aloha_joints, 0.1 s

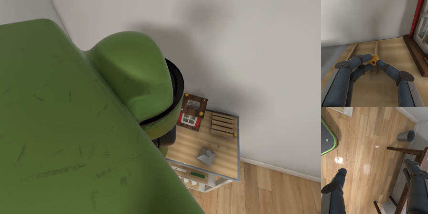R joints 21 -21 111 0 -105 0, 339 -317 111, 40 -15 -90, 85 -31 43, 126, tips 0 -75 146, 12 74 147, -12 74 147. L joints 78 -10 67 81 -52 -23, 291 595 54, 47 82 -34, 78 -56 -27, 6, tips 0 12 143, 12 -15 146, -12 -9 145. Torso joints 842. Base. Head 68 55. Camera 59 67 998, 22 54 -81, 93 -38 0
[1.353, -0.174, 1.164, 1.417, -0.915, -0.393, 0.05, 0.000, 0.012, 0.143, 0.012, -0.015, 0.146, -0.012, -0.009, 0.145, 0.358, -0.363, 1.934, 0.000, -1.829, -0.008, 1.00, 0.000, -0.075, 0.146, 0.012, 0.074, 0.147, -0.012, 0.074, 0.147, 0.842, 0.000, 0.000, 0.000, 1.181, 0.952]

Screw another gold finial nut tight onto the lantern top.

[1.358, -0.090, 0.920, 1.703, -0.924, -0.799, 0.00, 0.000, 0.005, 0.140, 0.012, -0.006, 0.142, -0.012, -0.003, 0.143, 0.359, -0.363, 1.934, 0.000, -1.828, -0.008, 1.00, 0.000, -0.075, 0.146, 0.012, 0.074, 0.147, -0.012, 0.074, 0.147, 0.842, 0.000, 0.000, 0.000, 1.181, 0.952]
